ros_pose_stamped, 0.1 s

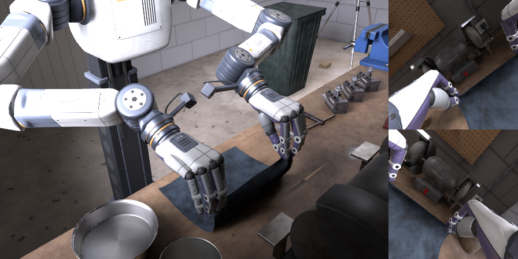R 681 -227 956, 42 3 -91, 90 8 42, 0, tips 15 39 126, 22 48 125, 3 49 127, -12 47 122, -28 49 110. L 681 -26 958, 42 -3 -91, -90 8 -42, 0, tips 15 -36 126, 22 -49 125, 3 -48 125, -12 -47 122, -28 -49 109. Base. Camera 989 -529 1371, -65 54 -52, 66 75 -5
right_pose: {position: {x: 0.6808, y: -0.2273, z: 0.9562}, orientation: {x: 0.661, y: 0.719, z: 0.159, w: 0.146}}
right_gripper: {position: 0.0000}
right_thumb: {thumb_x: 0.0149, thumb_y: 0.0392, thumb_z: 0.1262}
right_index: {index_x: 0.0224, index_y: 0.0483, index_z: 0.1250}
right_middle: {middle_x: 0.0032, middle_y: 0.0489, middle_z: 0.1266}
right_ring: {ring_x: -0.0125, ring_y: 0.0473, ring_z: 0.1220}
right_little: {little_x: -0.0279, little_y: 0.0493, little_z: 0.1097}
left_pose: {position: {x: 0.6808, y: -0.0261, z: 0.9583}, orientation: {x: -0.661, y: 0.719, z: -0.157, w: 0.148}}
left_gripper: {position: 0.0000}
left_thumb: {thumb_x: 0.0151, thumb_y: -0.0365, thumb_z: 0.1256}
left_index: {index_x: 0.0218, index_y: -0.0493, index_z: 0.1252}
left_middle: {middle_x: 0.0033, middle_y: -0.0481, middle_z: 0.1255}
left_ring: {ring_x: -0.0125, ring_y: -0.0470, ring_z: 0.1220}
left_little: {little_x: -0.0275, little_y: -0.0490, little_z: 0.1094}
base: {forward: 0.0000, left: 0.0000, turn_left: 0.000}

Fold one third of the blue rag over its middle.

right_pose: {position: {x: 0.6834, y: -0.2274, z: 0.9540}, orientation: {x: 0.660, y: 0.718, z: 0.161, w: 0.150}}
right_thumb: {thumb_x: 0.0160, thumb_y: 0.0578, thumb_z: 0.1203}
right_index: {index_x: 0.0205, index_y: 0.0402, index_z: 0.1216}
right_middle: {middle_x: 0.0048, middle_y: 0.0427, middle_z: 0.1235}
right_ring: {ring_x: -0.0125, ring_y: 0.0477, ring_z: 0.1220}
right_little: {little_x: -0.0278, little_y: 0.0498, little_z: 0.1096}
left_pose: {position: {x: 0.6830, y: -0.0262, z: 0.9545}, orientation: {x: -0.660, y: 0.718, z: -0.162, w: 0.150}}
left_thumb: {thumb_x: 0.0160, thumb_y: -0.0542, thumb_z: 0.1198}
left_index: {index_x: 0.0205, index_y: -0.0411, index_z: 0.1219}
left_middle: {middle_x: 0.0039, middle_y: -0.0455, middle_z: 0.1237}
left_little: {little_x: -0.0275, little_y: -0.0496, little_z: 0.1094}
base: {forward: 0.0000, left: 0.0002, turn_left: 0.000}
